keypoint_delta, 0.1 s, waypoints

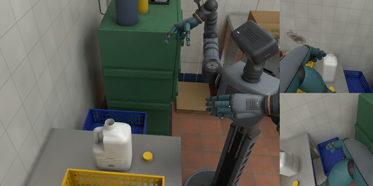R 171 616 1089, -31 68 -67, -79 21 58, 96, tips 15 -12 123, 24 105 124, 6 106 125, -10 40 69, -22 39 63. L 281 601 657, -35 66 66, 94 26 24, 96, tips 15 12 123, 21 -106 124, 4 -106 125, -13 -107 122, -28 -104 102. Camera 1073, 0 65 76, 100 1 0

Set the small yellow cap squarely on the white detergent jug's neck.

R500501500500499499500499499t500500500i500499500m499500500r500500498l500500497 L500501500500499499500499499
